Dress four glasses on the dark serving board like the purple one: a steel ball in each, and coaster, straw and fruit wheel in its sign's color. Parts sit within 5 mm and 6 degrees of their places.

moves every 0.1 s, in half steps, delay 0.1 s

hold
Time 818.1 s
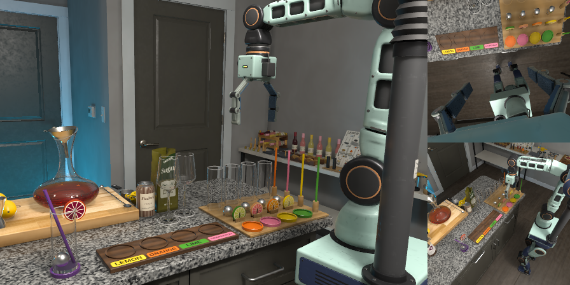C509 R530525501500600500574500567138e595458443

hold
hold
Re508500510
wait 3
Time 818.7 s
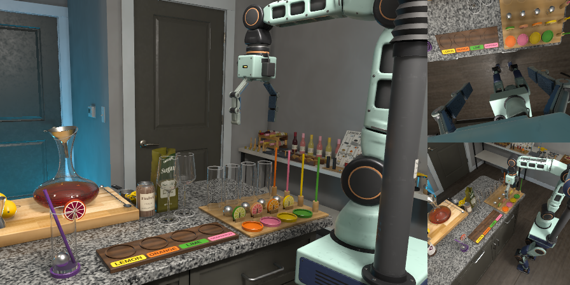C509 R530525501500600500574500567138e596458444

hold
B506500496
B520500486
B536500475
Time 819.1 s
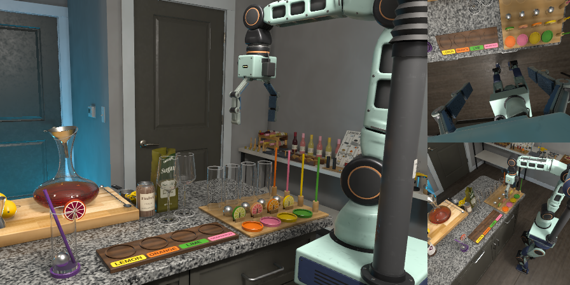C509 R530525503500600500575500567138e596458444

B546500468
B550500466
B543500471
B530500479
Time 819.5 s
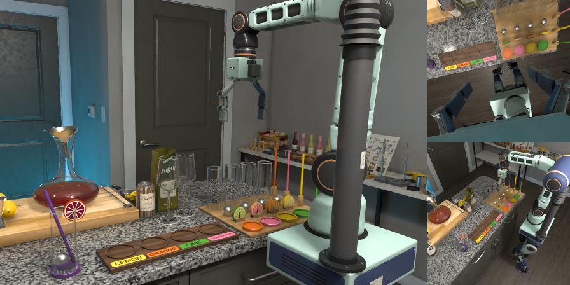C509 R522525524500600500580500559138e584458458

B513500490
hold
hold
hold
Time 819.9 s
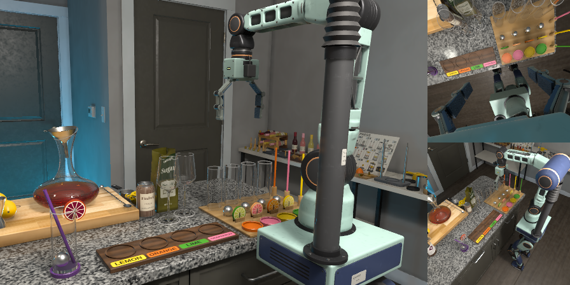C509 R521525529500600499582500557138e579458464

hold
hold
hold
R520518505500506500460
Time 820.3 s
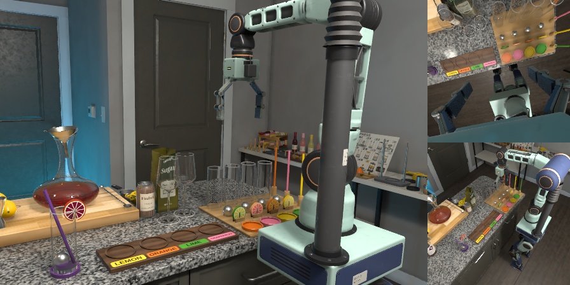C509 R521525529500600500582500557138e580458464

R539538512500514500460
R546560513500534500460
R542576511500554500460
R532586510500564500460
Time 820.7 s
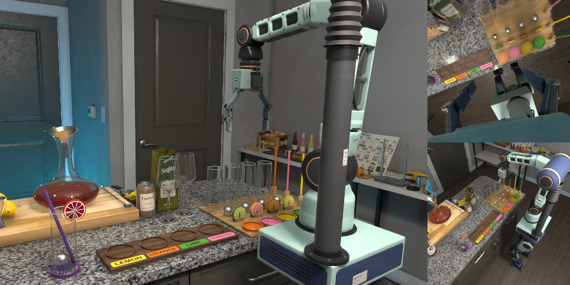C509 R529535532500600499591500541115e582458462

R522592506500566500500
R513596505500566500500
R510596503502564501500
R508594502503564499500
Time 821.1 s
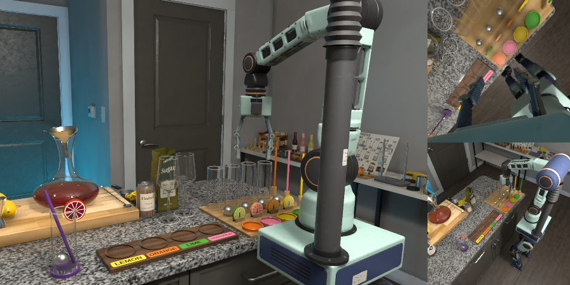C509 R533556533500600499600500493082e579458463

R506594501500566500500
R503596502500566500500
R502596504502564501500
R502594501502564501500
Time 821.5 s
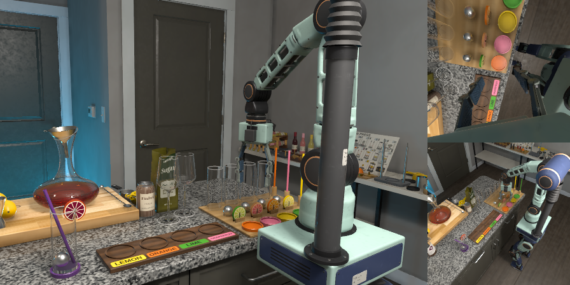C509 R535577533500600499584499446082e573457470

R502592501502560501500
R502584501502544501500
R500564500502522501500
R500536500500508500500
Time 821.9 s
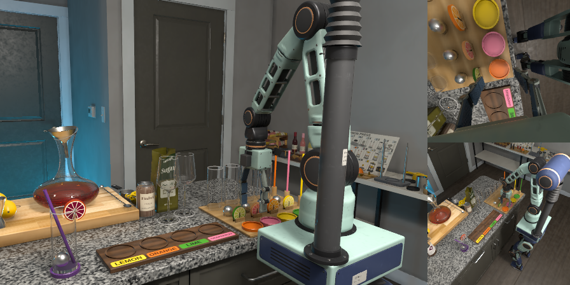C509 R535596533500600500558500419082e564459481

R500512500500502500500
hold
hold
hold
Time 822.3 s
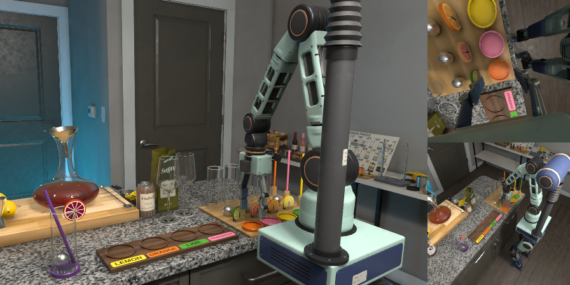C509 R535598533500600500557500418082e561460485

hold
R501524498
R502548497
R501550498
R500536500
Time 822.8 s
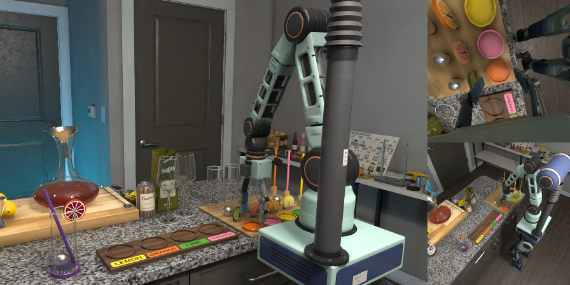C509 R535604533500600500557500418082e558461488

R500524500
R500514500
R500506500
hold
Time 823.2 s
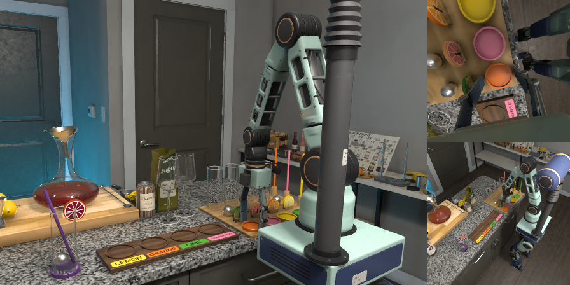C509 R535609533500600500557500418082e555463493

hold
hold
R500500500500500500485
hold
hold
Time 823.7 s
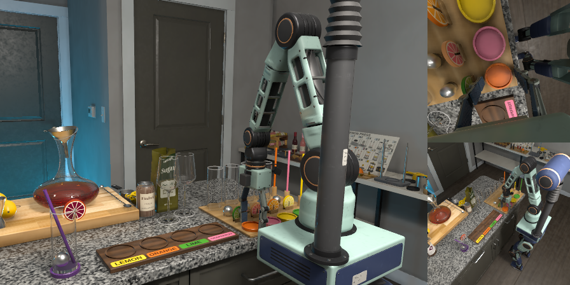C509 R535610533500600500557500418079e555463493

hold
hold
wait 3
R490470497
R477442488
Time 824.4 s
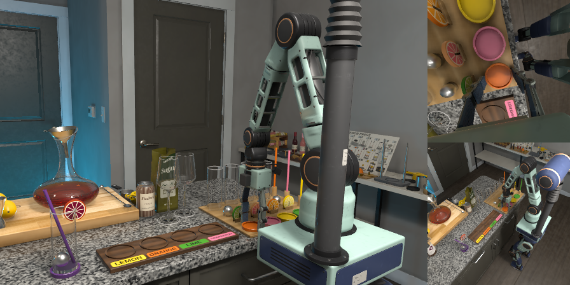C509 R535610533500600500557500418071e555463493

R450438475
R425456465
R410474460
R406486458
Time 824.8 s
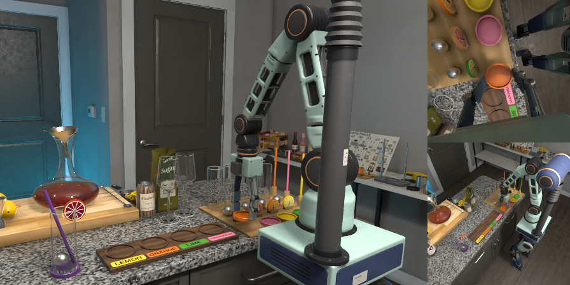C509 R525598528500600500557500418071e558460483

R405492457
R407494456
R405494457
R405494457
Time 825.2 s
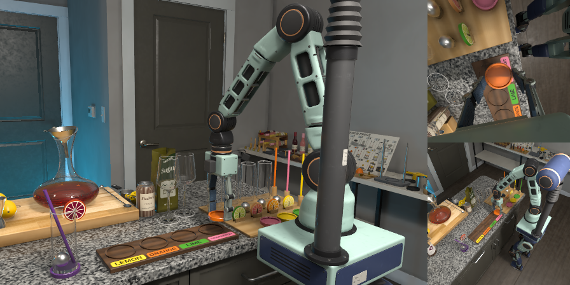C509 R505596519501600500557500418071e552461482

R407494456
R407494456
R405492457
R406494458
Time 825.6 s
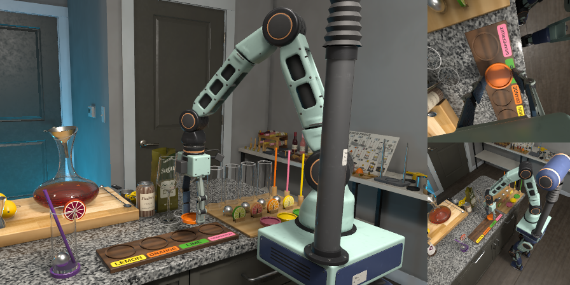C509 R485595509501600500557500418071e542464482

R409496457
R412504459
R432524469
R459540483
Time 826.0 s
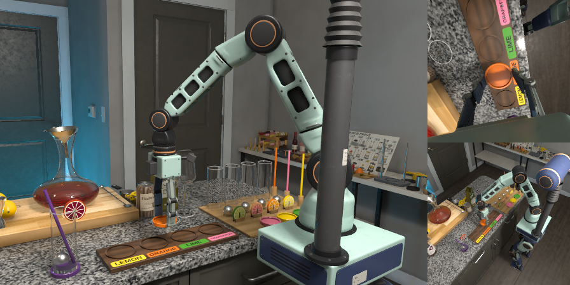C509 R465594499501600500557500418071e531469481

R484528492
R494510499
hold
R502500501
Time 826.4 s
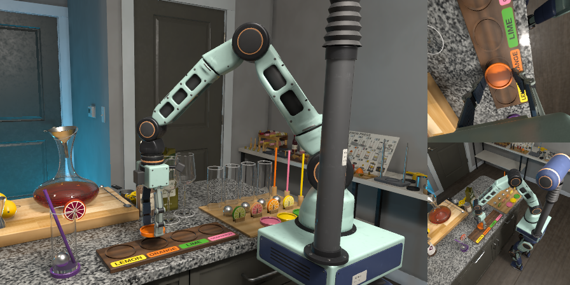C509 R459600497500600500557500418071e524473481

hold
hold
R503518502
R506538506
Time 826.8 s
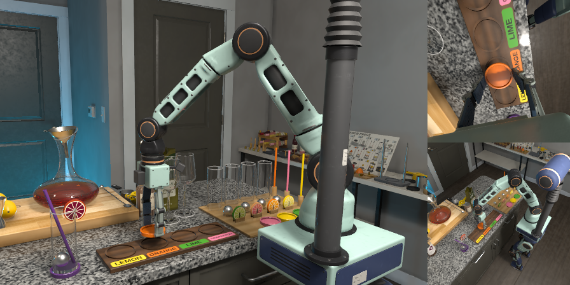C509 R459600497500600500557500418071e525473481

R504540505
R502526501
R501518498
R500512500
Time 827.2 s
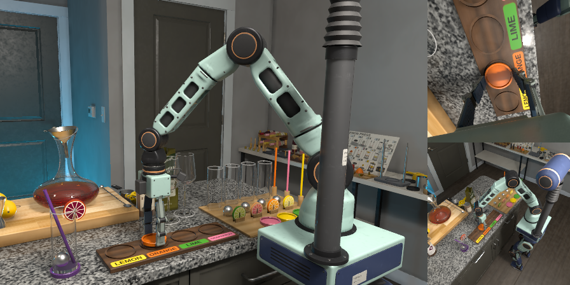C509 R460608497500600500557500418071e521475482

R500506500
R500502500
hold
hold
R500500500500500500511
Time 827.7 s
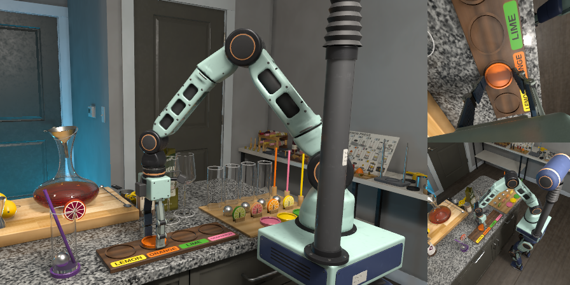C509 R460609497500600500557500418071e520476482

hold
hold
hold
hold
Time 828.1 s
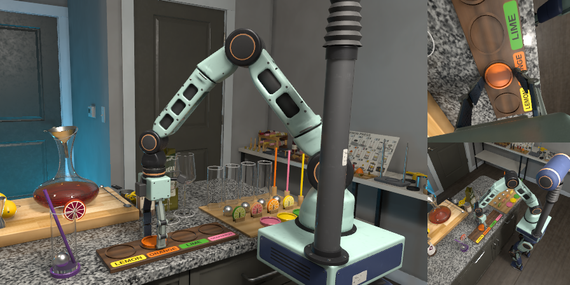C509 R460609497500600500557500418082e520476482

hold
R516474508
R536452517
R565454532
R585476544
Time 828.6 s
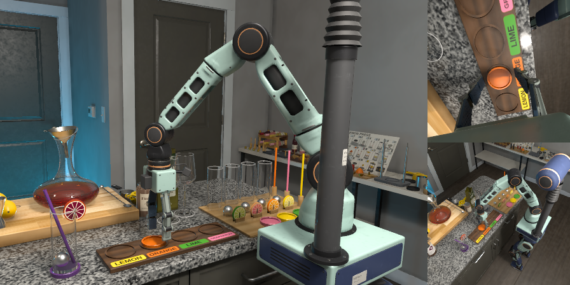C509 R466602500500600500557500418082e525473482

R593488546
R595490547
R599492550
R597492549
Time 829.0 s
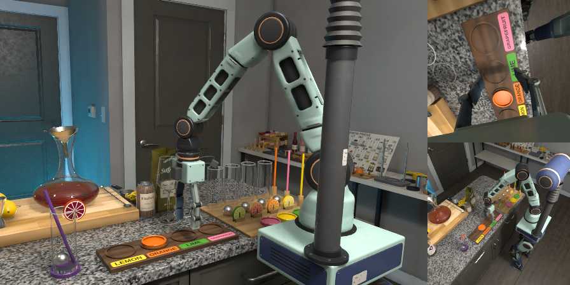C509 R486599510499600500557500418082e539466483

R595492547
R595490547
R595492547
R598492547
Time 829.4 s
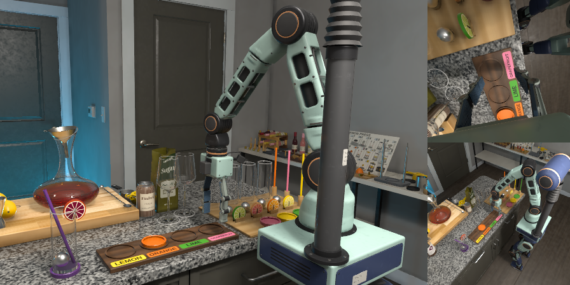C509 R506597521499600500557500418082e550462484

R598492547
R595490547
R595490547
R597492549
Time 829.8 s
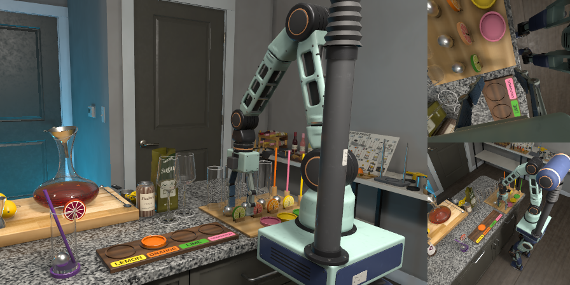C509 R527595532499600500557500418082e559460483

R597494549
R592498545
R575516538
R550534525
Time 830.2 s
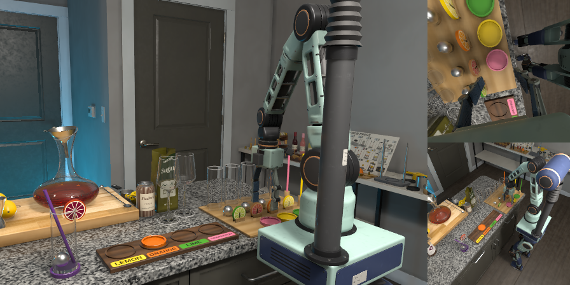C509 R547595542499600499557500418082e564459484

R524528514
hold
hold
R500500500
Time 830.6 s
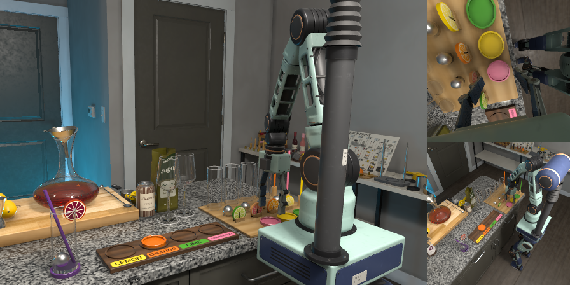C509 R552599544499600499557500418082e563461490

R500504500
R500524500
R498542499
R497544501
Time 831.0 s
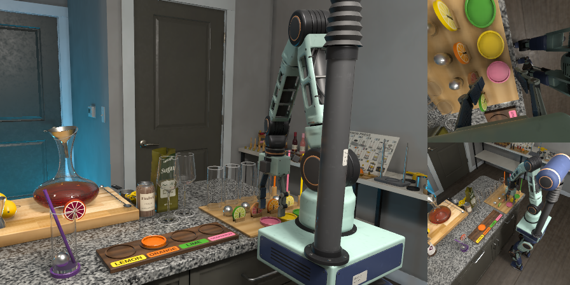C509 R552602544500600500557500418082e562461492

R497534501
R500522500
R500514500
R500508500
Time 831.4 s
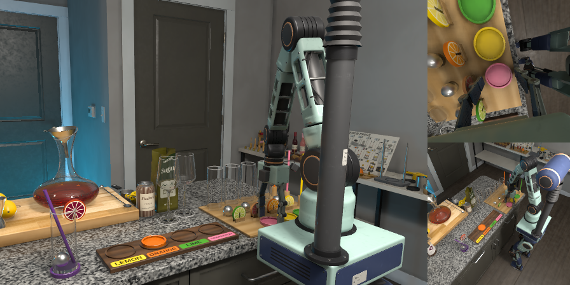C509 R552609544500600500557500418082e559464498

hold
hold
hold
R500498500500500500485
hold
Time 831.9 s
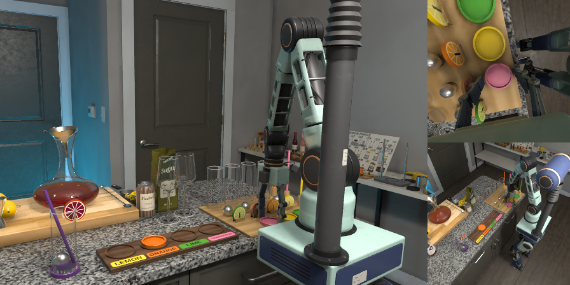C509 R552610544500600500557500418082e558464499

R500500500
hold
hold
hold
R500502500500500500495
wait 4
R492466498
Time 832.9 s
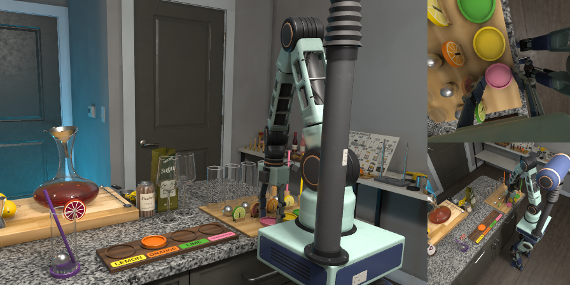C509 R552610544500600500557500418071e558464499

R479432492
R449428481
R421444472
R401468467
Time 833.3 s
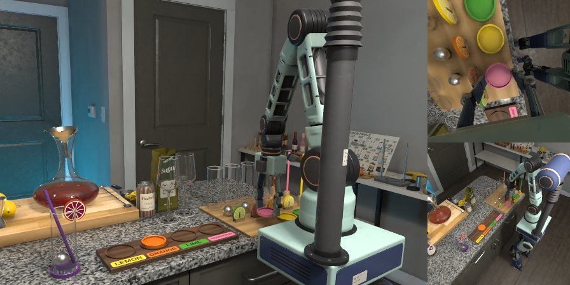C509 R547599542500600500557500418071e561461489

R394488462
R394502462
R394506462
R394510462
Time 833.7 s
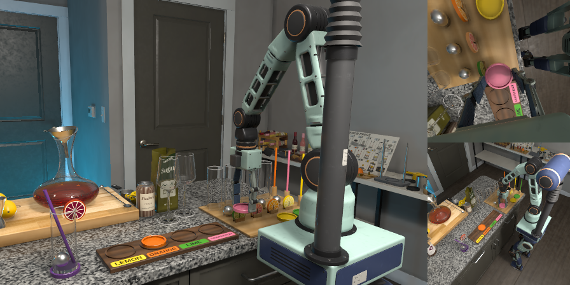C509 R525595534501600500557500418071e558460484

R399516466
R422532474
R450546482
R477534491
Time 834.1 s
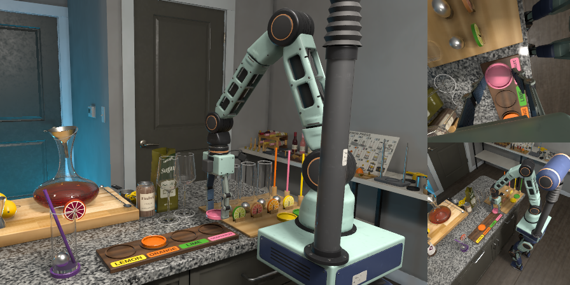C509 R505599527501600500557500418071e547463487

R494514499
hold
hold
R498514499
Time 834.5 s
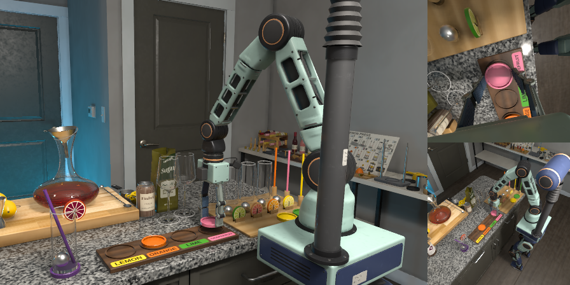C509 R502604526500600500557500418071e543465489

R498528499
R498528499
R500516500
hold
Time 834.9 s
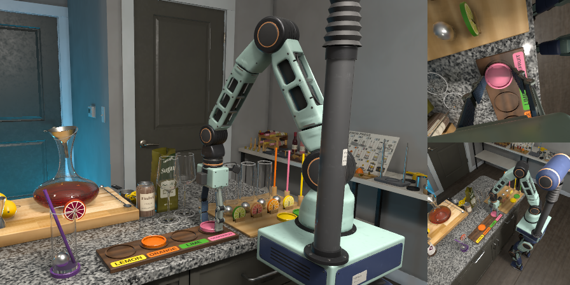C509 R501608525500600500557500418071e540467491

hold
R500502500500500500511
hold
hold
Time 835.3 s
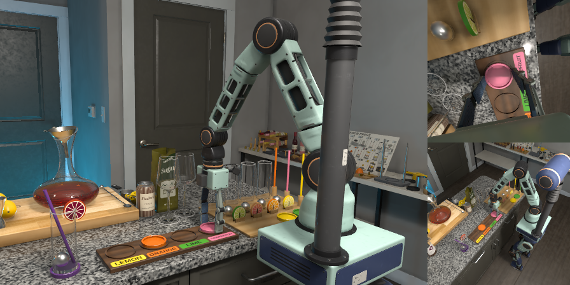C509 R501609525500600500557500418071e540467491

hold
hold
hold
R508468502
R518436509
